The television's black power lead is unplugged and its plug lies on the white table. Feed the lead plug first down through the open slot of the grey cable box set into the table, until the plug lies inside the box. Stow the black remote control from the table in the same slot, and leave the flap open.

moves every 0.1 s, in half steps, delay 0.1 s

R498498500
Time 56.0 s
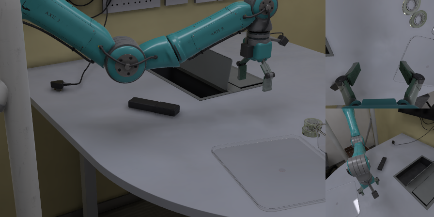C524 R567633595500600500552500415096

R492498503502500496500
R482498506503502492500
R465500513507504485500
R446502523510506479496
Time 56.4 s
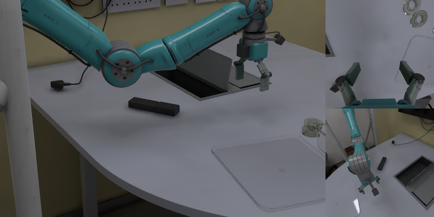C524 R565633596504600502551499414096

R425504532512508479500
R409504537512508483493
R403504540515508488500
R402504542515510492491
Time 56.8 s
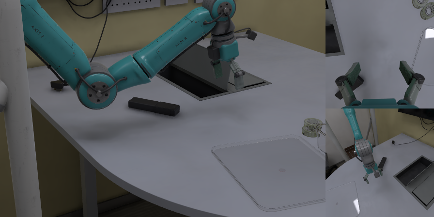C524 R547634603520598510546500411096

R400506542514510495500
R400506544514508497500
R400504542514508501500
R400504542514508503496
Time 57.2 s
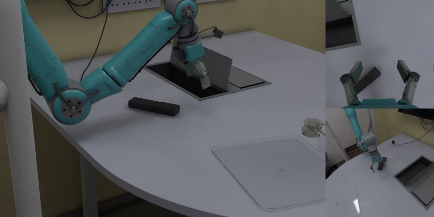C524 R526635613525595519540508409087

R400506542514508503500
R400506542513508505500
R400506542511508507500
R400506542511508509496
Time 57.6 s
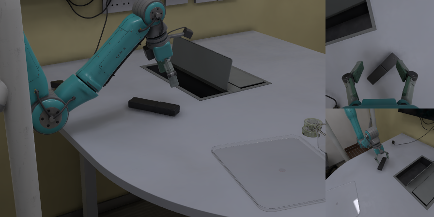C524 R504636622525593526534517407083

R399506540511508511500
R399506540509508511500
R400506542509508511497
R400506542507508513495
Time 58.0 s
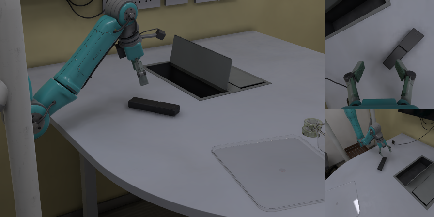C524 R482638631521593531526526407077

R400506542505508514500
R400506542505508514500
R399506540503508514500
R399506540503508512496
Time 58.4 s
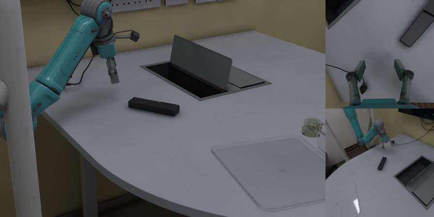C524 R460640640515593534517531407074

R400506542503508512500
R400506542501510512500
R400506542499510510500
R399506540499510508496
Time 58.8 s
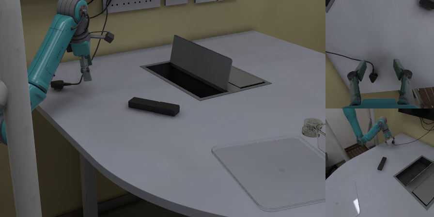C524 R438641649510594534508533406070

R407506537501508508500
R419504534501506506500
R438502526500506504500
R459502516500504504500
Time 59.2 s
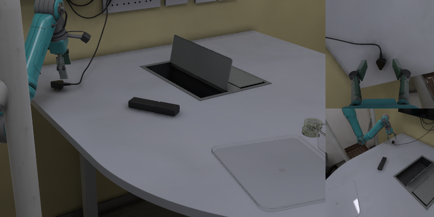C524 R419642657509594533501533406066

R479502508
hold
R498498500
hold
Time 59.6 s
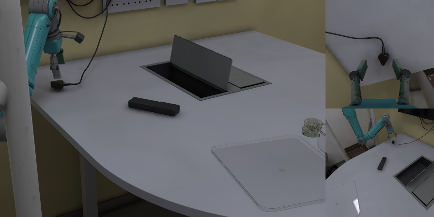C524 R415643659508594533499533406066

hold
hold
hold
R498496496
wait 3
R500506500498500500500
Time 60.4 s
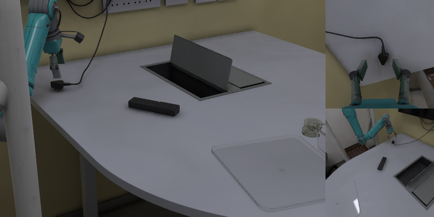C524 R415643658507594533499533406066

R500514500496500500500
R498526502492500503500
R498538504488498503500
R498544504486498503500
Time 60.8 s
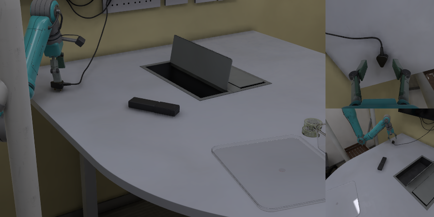C524 R415647659506596528499528404066

R498542504486498503500
R498530502490498501500
R500518502494500501500
R500506500
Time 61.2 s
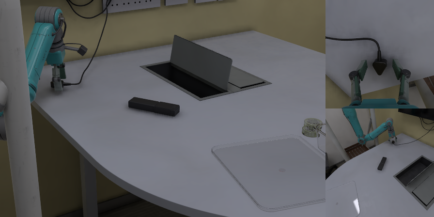C524 R415656660504598519500519402066

hold
R498498498500500500460
hold
hold
hold
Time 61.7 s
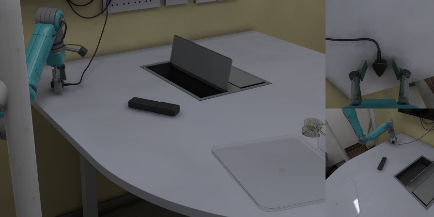C524 R415657660504598519499519402066

hold
hold
hold
hold
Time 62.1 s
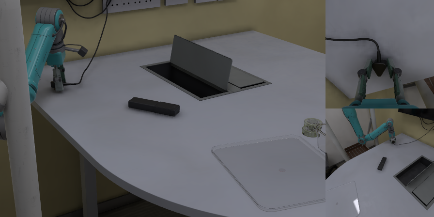C524 R415657660504598519499519402039

hold
hold
R502488500504494498500
R506474501508486495500
R515456509511476491500
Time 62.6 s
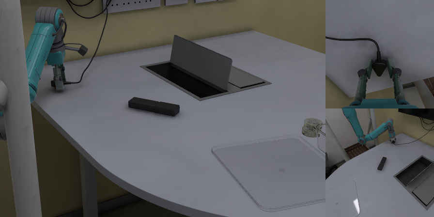C524 R416655660504598521503520402038

R530444517513466487500
R555450527506456483500
R576466539502450480500
R589482545496448480500
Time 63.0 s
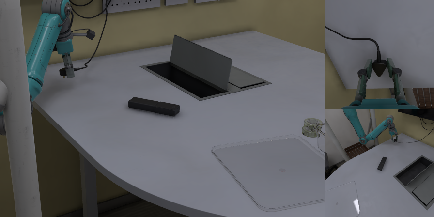C524 R425645665507596528533525409038

R593492545492448483500
R593498545488448483500
R591498545486446483500
R591498547486446485500
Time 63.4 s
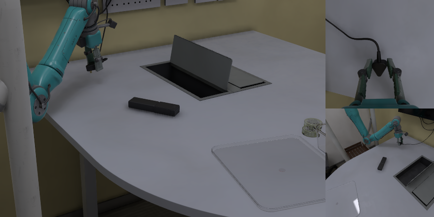C524 R446644676508597525569513429038

R591498547487446489500
R593496545485444491500
R593496545483444494500
R591498545483446496500
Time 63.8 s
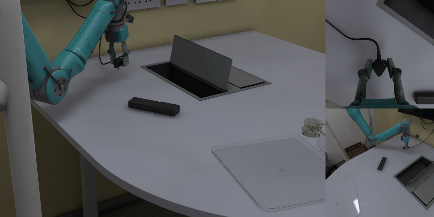C524 R466644686506598516593501463038

R591498545487446495500
R591496545491444495500
R591496547493444495500
R591498547495444494500
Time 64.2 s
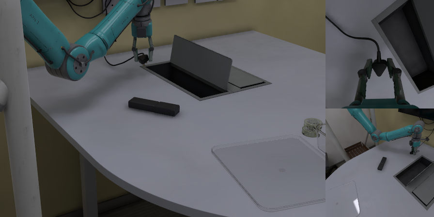C524 R487644697503600509600497505038

R589502545495446494500
R576510539495452494500
R561518532497458494500
R540520520500470496500
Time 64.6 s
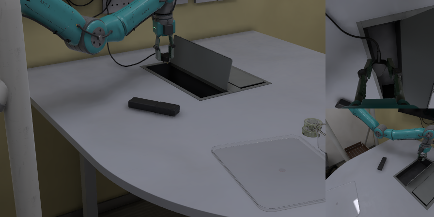C524 R505646706503600505590495542038

R519516508500484498500
R504510504500492498500
hold
hold
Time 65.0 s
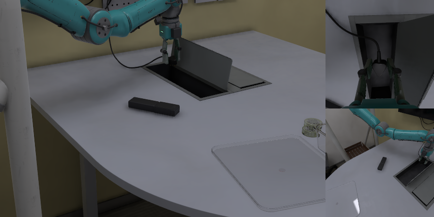C524 R510650708504600505585494553038

hold
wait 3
R498496500
hold
hold
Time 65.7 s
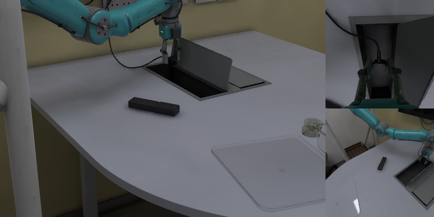C524 R510650709504600505585494553038

hold
R500506498
R500520498502502498500
R500542498
R500560498
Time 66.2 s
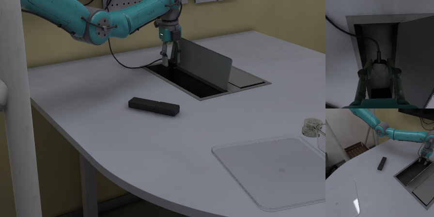C524 R510653709504600506585493552038

R500574498
R500578498
R498564498
R498546498
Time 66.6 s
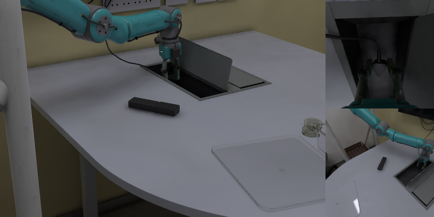C524 R510670709504600506585493552038

R498530498
R500518498502500498510
R500508498
hold
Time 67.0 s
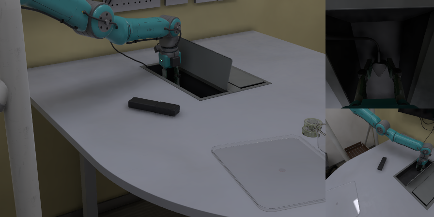C524 R510677709505600506585492552038

hold
hold
hold
hold
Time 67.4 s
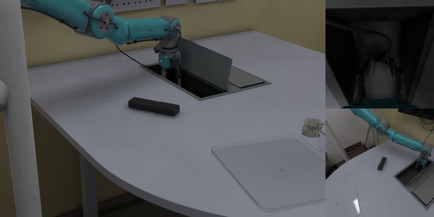C524 R510677709505600506585492552049

hold
hold
hold
R500496496
hold
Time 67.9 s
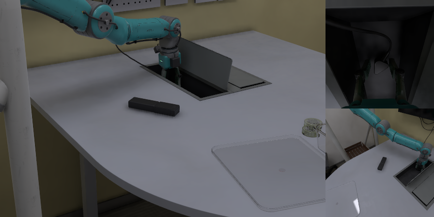C524 R510677709505600506585492552049

hold
hold
R498486498
R498470498
R498446498
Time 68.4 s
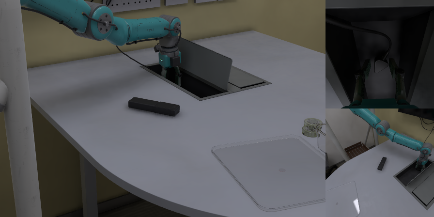C524 R510675709505600506585492552049

R500426498
R500408496
R497398488500500500503
R492412461500494500503
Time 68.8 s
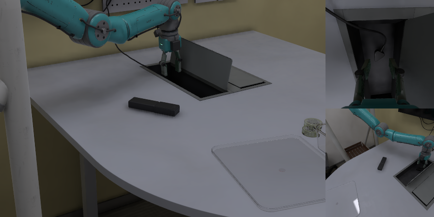C524 R510658708506600507585492552049

R489434429502488496505
R485464405501484494500
R482486395499482492500
R481494391499482492500
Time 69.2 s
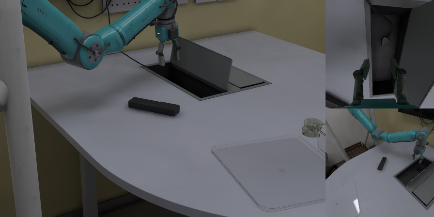C524 R507646692509599509579488560054

R481494389501480492505
R483496389499480492500
R483496389499480490500
R481496389499480490500
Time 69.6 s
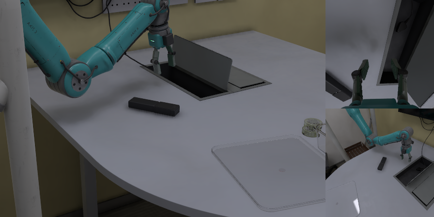C524 R503645669514598512569482570059

R481496389499482490505
R483494391499482490500
R483494391497480490500
R481496389497480490500
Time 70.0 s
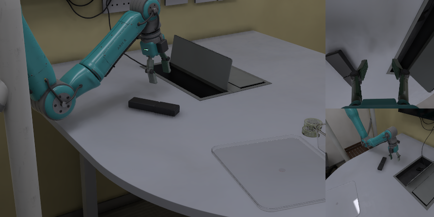C524 R499644645520597515556476579064

R481496391497482490504
R484496403497484492500
R488496419497486492500
R490498443497490494500
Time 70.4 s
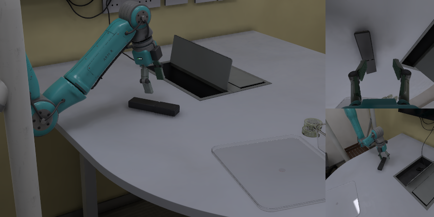C524 R495643623525595517543474586068

R494498464498494496500
R496498482
R499498494500500500500
hold
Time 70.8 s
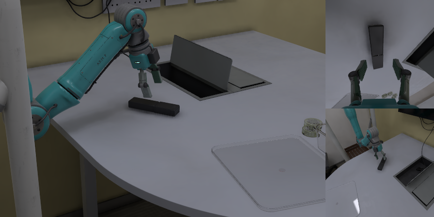C524 R494643616526595517539474588068

hold
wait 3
R498500500
hold
hold
